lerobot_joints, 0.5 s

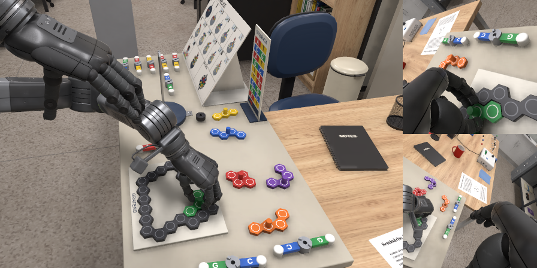R joints 129 19 -69 96 -93 109 -105, 436 -26 384, 0 0 -100, 100 0 0, 96, tips 15 -12 123, 21 106 124, 4 106 125, -13 107 122, -28 104 102. L joints 76 30 -65 91 54 -70 24, 596 77 36, 2 4 -100, -85 52 0, 20, tips 15 -29 125, 24 -63 126, 6 -65 126, -10 -41 64, -21 -40 58. Torso joints 201. Base. Camera 537 -414 647, 10 76 -64, 99 -13 0
{"right_j1.pos": 129.5, "right_j2.pos": 19.1, "right_j3.pos": -69.2, "right_j4.pos": 95.8, "right_j5.pos": -93.5, "right_j6.pos": 109.3, "right_j7.pos": -105.0, "right_grip.pos": 100, "right_thumb_x.pos": 14.9, "right_thumb_y.pos": -11.9, "right_thumb_z.pos": 123.1, "right_index_x.pos": 21.1, "right_index_y.pos": 105.6, "right_index_z.pos": 124.2, "right_middle_x.pos": 3.9, "right_middle_y.pos": 106.2, "right_middle_z.pos": 125.3, "right_ring_x.pos": -12.6, "right_ring_y.pos": 106.7, "right_ring_z.pos": 121.6, "right_little_x.pos": -28.2, "right_little_y.pos": 104.4, "right_little_z.pos": 102.2, "left_j1.pos": 75.9, "left_j2.pos": 29.7, "left_j3.pos": -65.5, "left_j4.pos": 91.5, "left_j5.pos": 53.7, "left_j6.pos": -70.1, "left_j7.pos": 24.4, "left_grip.pos": 21, "left_thumb_x.pos": 15.1, "left_thumb_y.pos": -28.6, "left_thumb_z.pos": 125.0, "left_index_x.pos": 23.9, "left_index_y.pos": -62.9, "left_index_z.pos": 125.6, "left_middle_x.pos": 6.2, "left_middle_y.pos": -64.5, "left_middle_z.pos": 126.1, "left_ring_x.pos": -9.6, "left_ring_y.pos": -40.7, "left_ring_z.pos": 63.8, "left_little_x.pos": -21.2, "left_little_y.pos": -39.8, "left_little_z.pos": 57.7, "t1.pos": 200.5, "forward.pos": 0.0, "left.pos": 0.0, "turn_left.pos": 0.0}

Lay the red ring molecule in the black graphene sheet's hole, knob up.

{"right_j1.pos": 129.5, "right_j2.pos": 19.2, "right_j3.pos": -69.2, "right_j4.pos": 95.8, "right_j5.pos": -93.5, "right_j6.pos": 109.3, "right_j7.pos": -105.0, "right_grip.pos": 100, "right_thumb_x.pos": 14.9, "right_thumb_y.pos": -11.9, "right_thumb_z.pos": 123.1, "right_index_x.pos": 21.1, "right_index_y.pos": 105.6, "right_index_z.pos": 124.3, "right_middle_x.pos": 3.9, "right_middle_y.pos": 106.2, "right_middle_z.pos": 125.3, "right_ring_x.pos": -12.6, "right_ring_y.pos": 106.7, "right_ring_z.pos": 121.6, "right_little_x.pos": -28.2, "right_little_y.pos": 104.3, "right_little_z.pos": 102.2, "left_j1.pos": 77.0, "left_j2.pos": 29.7, "left_j3.pos": -64.9, "left_j4.pos": 91.7, "left_j5.pos": 54.5, "left_j6.pos": -71.5, "left_j7.pos": 24.5, "left_grip.pos": 29, "left_thumb_x.pos": 15.1, "left_thumb_y.pos": -25.6, "left_thumb_z.pos": 124.0, "left_index_x.pos": 23.8, "left_index_y.pos": -68.2, "left_index_z.pos": 125.6, "left_middle_x.pos": 6.2, "left_middle_y.pos": -68.5, "left_middle_z.pos": 125.4, "left_ring_x.pos": -9.6, "left_ring_y.pos": -40.7, "left_ring_z.pos": 65.6, "left_little_x.pos": -21.3, "left_little_y.pos": -38.8, "left_little_z.pos": 59.3, "t1.pos": 200.5, "forward.pos": 0.0, "left.pos": 0.0, "turn_left.pos": 0.0}
